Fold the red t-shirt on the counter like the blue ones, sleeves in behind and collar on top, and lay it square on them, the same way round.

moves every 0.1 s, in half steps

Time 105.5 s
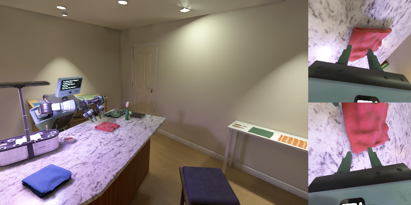C515 R351668643556583501580447470044e260620593 L361667670539582459579447470044e333637769

hold
hold
R500506502498500496500 L500506500499500494500
R496512504495500491500 L496512500499500490500
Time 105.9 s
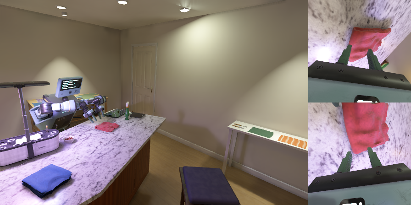C515 R351668643556583501579446470044e260620594 L361668670541581458578446470044e333637769

R496516504494502487500 L496518502498500486500
R496516504494502485500 L498520502498502484500
R496520504492500485500 L498522500496502484500
R498520504494500485500 L496522500496500484500
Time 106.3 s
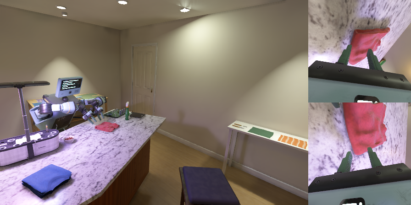C515 R350672645566575496571435473044e259621592 L360673671550575456571435471044e333640772

R498520504495500489500 L498522500498500486500
R498518502495500491500 L500518500499500488500
R502516502497500492500 L502516500499500492500
R502516500499500494500e502504500 L502516500499500494500
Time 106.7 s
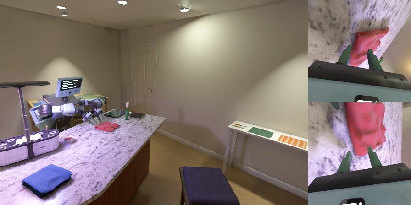C515 R350676645571570493566430475044e260623592 L360677671556570455565430472044e334642773

R504514498500500496500 L504516498498500496500
R506514497498500496500 L506514497498500496500
R508514499 L508512497
R508512499500500498500 L508512497500500498500
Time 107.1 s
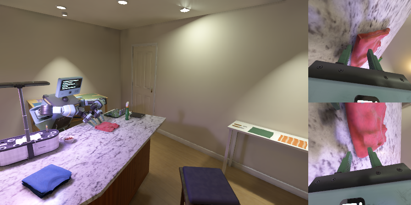C515 R351679645573568493565428476044e261624592 L361680670557568454564428472044e334645773

R508508497500500498500 L508510497500500498500
R506508495500500498500 L506508499500500498500
hold
L500502500
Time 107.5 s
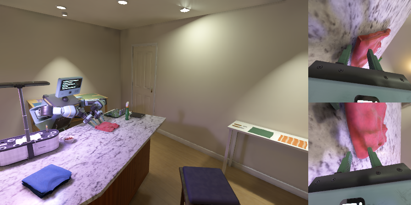C515 R352681644574567493564427476044e262625592 L362681670558567454563427473044e334646772

hold
hold
R504500498 L504500500
R508500497 L506500497
R510502497 L508502497
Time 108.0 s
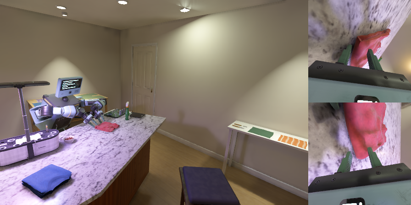C515 R353681643574567493564427476044e262625592 L363681669558567454563427473044e334646772

R510502497 L510502497
R512502497 L510502497e500496498
R512504497 L509502495e500494498
R511504495 L510502497
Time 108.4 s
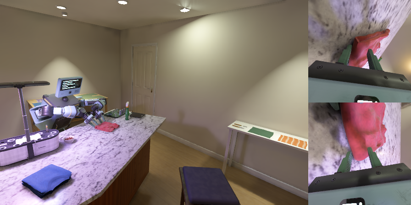C515 R355681643574567493564427476044e263626593 L365681669558567454563427473044e334645771

R509504495 L508502497
R510504497
hold
hold
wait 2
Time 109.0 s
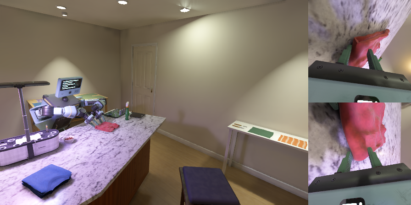C515 R356681642574567493564427476044e263626593 L366681669558567454563427473044e334645771

R502506500500500498495 L502504500500500500495
R502506500500500498490 L502506500500500500490
R502508500500500500500
R502504500500500500493 L500504500498500500495
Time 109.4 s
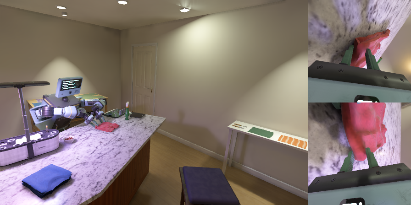C515 R356682642574567493564427476028e263627593 L366682669558567454563427473029e334646771

R500504500 L500504500
R500504500500500500496 L500504500500500500493
R500504498 L502504500
R502504498500500500495 L502504500500500500496
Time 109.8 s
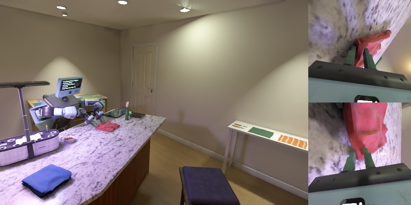C515 R356683642574567493564427476023e263627593 L366683669558567454563427473022e334646771

R502504500 L500504500
R500504500500500500494 L500504500500500500494
R500504500 L502504500
R500504500500500500494 L502504500500500500494
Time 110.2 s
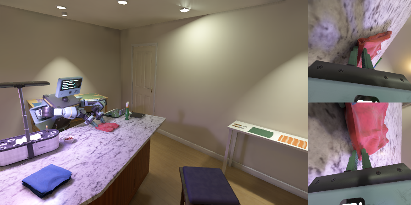C515 R356683642574567493564427476007e263628593 L366684668558567454563427473008e334647771

R500504500500500500494 L500504500500500500494
hold
R500504500 L498504502
hold
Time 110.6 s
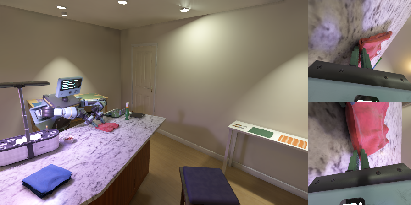C515 R356684642574567493564427476007e264628593 L366684669558567454563427473008e334647772

L500504500
hold
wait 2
R498494500500500502500 L500494500502500502500
R498486500500500504500 L500484500502500504500
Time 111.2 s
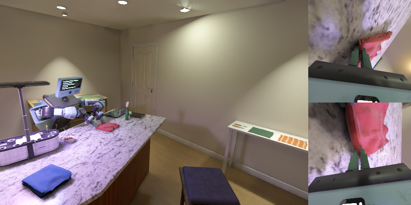C515 R356683642574567493564427476007e263628593 L366684669558568454563427472008e334647772

R500476500503500506500e494478505 L498476500501500506500
R500470500503500508500 L498470500501498508500
R498466500503500510500 L498464500503498510500
R498464500503500510500 L496464500503500510500
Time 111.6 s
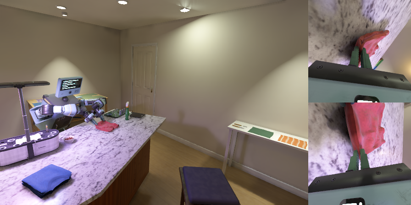C515 R356676642569572494569432474007e262623594 L365677669554572456568432472008e334643771

R498464502503500510500 L498462500501500510500
R498464502503500510500 L498464502503500510500
R498464502503500510500 L496464502503500510500
R496462500503500510500 L494464501503500510500
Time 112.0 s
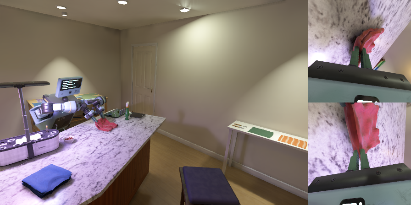C515 R355668643564577496573438473007e262620595 L365669669548576457573438471008e333639769

R494462503503500510500 L494464503503498510500
R492462503505500509500 L492460503503498510500e493470495
R490462503505500511500 L491460505503500512500
R489460505505500511500 L489460507505500511500
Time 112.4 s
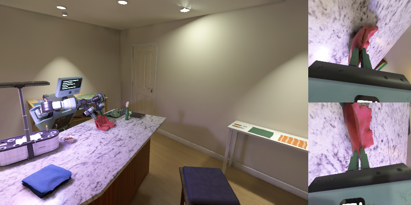C515 R353659644557582499578445471007e261617596 L363660670542581460578445469008e332633768

R489460507503500512500 L489460507505500511500
R489460505503500512500 L487460508506500513500
R487462506504500514500 L487462508506500513500
R485462506506500513500 L487462508503500512500
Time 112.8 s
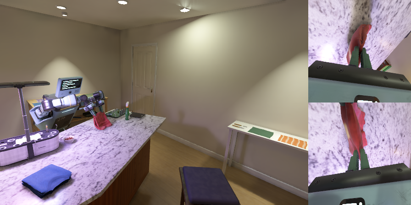C515 R351651645549587502583454469007e261614599 L360651672534586463582454467008e331629765

R485464508505500511500e507498509 L487466508503500512500
R485468508503502510500e507500509 L485466508505500511500
R485472508503502512500e506492513 L483468508505500511500
R483468508503500512500 L481470510503500512500
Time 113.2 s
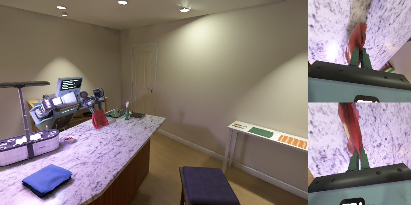C515 R347643647542591505586462467007e262613601 L356644674526590466586462466008e329625763

R479468508503500512500 L479470510503500510500
R475470511503500512500e503496508 L475470513505500511500
R473470513505500511500e507502507 L473470513505500511500
R473472513505500511500e505500508 L471470513503500512500
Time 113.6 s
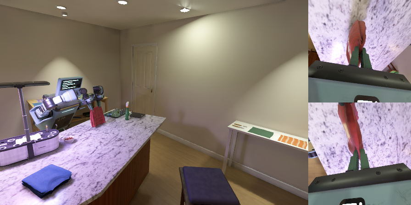C515 R341637649534594508590471466006e263611603 L351637676519593469589471465008e328621762

R471474513503500512500 L472474515503500512500
R469472513503500512500 L472474515505500511500
R470474515503500512500 L471474513505500511500
R471476513503500510500 L471476511503500510500e492482501
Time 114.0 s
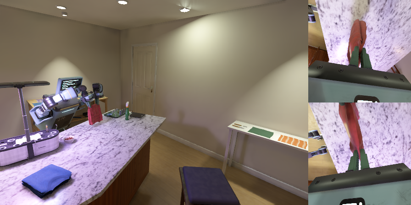C515 R335631653526596511592479466006e263609606 L345631679510595472591479464008e326618761

R473480513503500510500 L473480513503500510500e492484503
R475482511503500508500 L475482513503500508500
R479486508503500508500 L479486508503500506500
R483488508503500506500 L483488508503500506500
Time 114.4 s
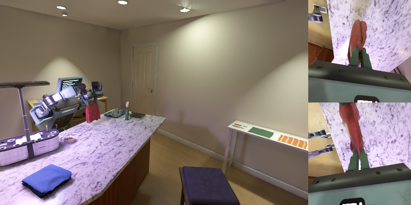C515 R330627655520597513593485465006e262607607 L339628682505596474592485464008e325615762

L491494505
hold
R500500500
hold
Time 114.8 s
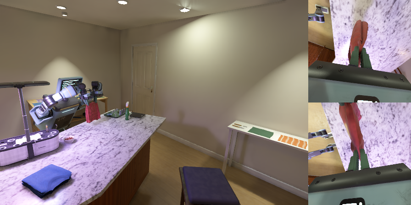C515 R329627656519597513593486465006e262607607 L339627682505597474592486464008e325615762

hold
R500500500
hold
hold
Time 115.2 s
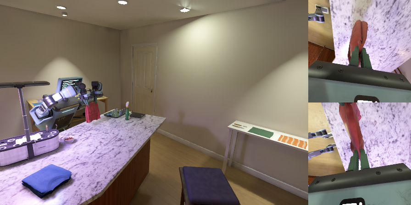C515 R329627656520597513593486465006e262607607 L339627682505597474592486464008e325615762

hold
hold
hold
hold
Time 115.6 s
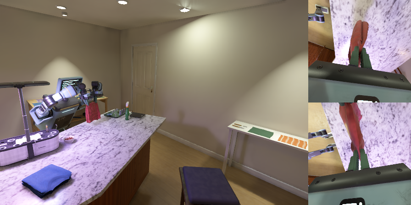C515 R329627656520597513593486465006e262607607 L339627682505597474592486464008e325615762

hold
hold
hold
hold
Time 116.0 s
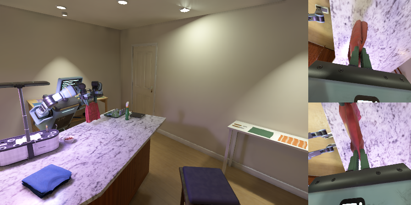C515 R329627656519597513593486465006e262607607 L339627682505597474592486464008e325615762

hold
hold
hold
hold
hold
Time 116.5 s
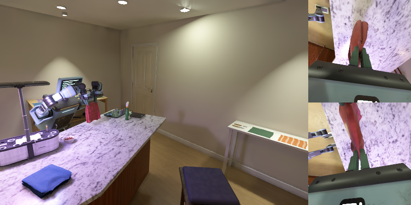C515 R329627656520597513593486465006e262607607 L339627682505597474592486464008e325615762

hold
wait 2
B499502503
B496506510
B491511519
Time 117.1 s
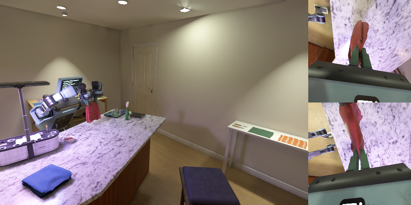C515 R329627657519597513593486466006e263607609 L339628683505597475592486464008e324615764

B486516527
B482521535
B479525542
B476529548
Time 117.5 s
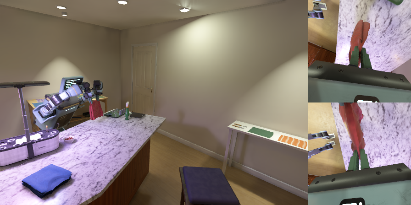C515 R331627681518597515596486476006e270607626 L337627709507597475596486475008e314615787

B473531552
B471533556
L496498500 B471534558
B471534558
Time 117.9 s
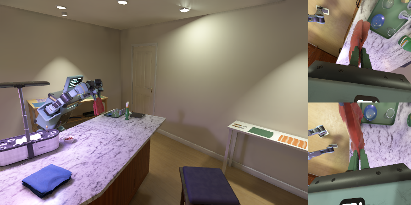C515 R327627720515597518599486493006e277607655 L329627749512597477599486491007e293615821

B471533557
B471532556
B473530552
B476528547
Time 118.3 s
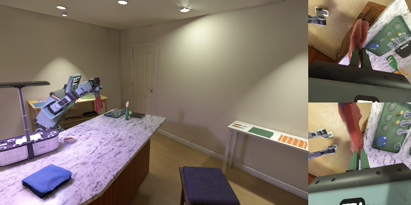C515 R319627754512597520599486508006e279607685 L316627782515597479599486506007e266615851

B479524541
B483520535
B487516527
B491511518
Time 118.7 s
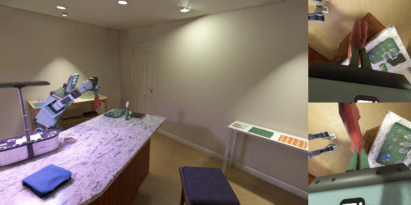C515 R307627781509597521597486521006e277607704 L300627809518597481597486519007e247615868

B496506510
B500502503
B505502501
B510506503
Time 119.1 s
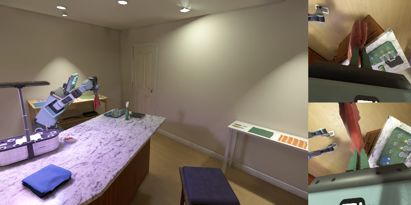C515 R306627784509597522596486523006e277607707 L299627812518597481597486521007e244615871

B514510505
B519514507
B524517509
B528519510
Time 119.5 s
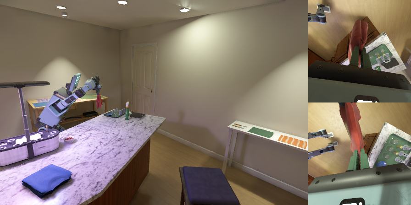C515 R311627793509597522596486524006e285607717 L304627821518597482596486522007e248615880

B532522511
B536525513
B540527514
B543529515
